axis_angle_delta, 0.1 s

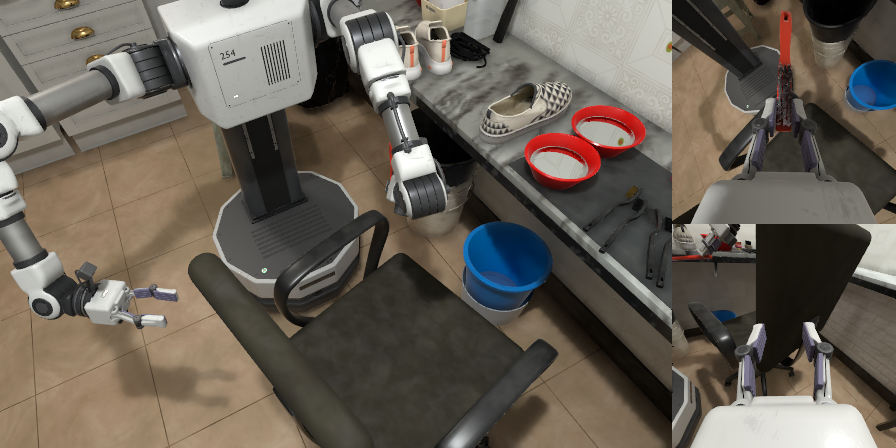R 578 -388 832, 54 84 -8, 84 -52 15, 48. L 546 143 846, -71 22 -67, 52 80 -29, 19. Camera 1134 -235 1576, -60 23 -77, 44 89 -8

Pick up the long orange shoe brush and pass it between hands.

right position: 0.0 0.0 0.0; rotation: -0.75 -0.50 -0.43 0.1
left position: -2.6 -0.4 -2.3; rotation: -0.03 0.30 0.95 13.7; gripper: 0.0
